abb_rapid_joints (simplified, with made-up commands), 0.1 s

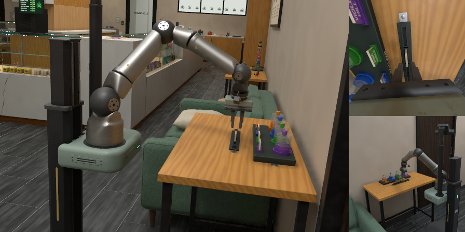R joints 121 -41 123 98 49 65 -107, 537 212 81, 0 17 -99, -100 -3 0, 22. Torso joints 439. Base. Camera 588 -1315 488, -20 95 -25, 97 22 6
MoveAbsJ [121.4,-41.4,123.2,97.9,49.3,64.8,-107.3], v10, fine, tool0;
g_MoveTo 21.7;
Set_torso [438.6];
Set_base [0.0,0.0,0.0];

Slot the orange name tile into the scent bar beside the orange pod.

MoveAbsJ [122.0,-42.5,124.2,98.5,50.6,63.5,-108.4], v50, fine, tool0;
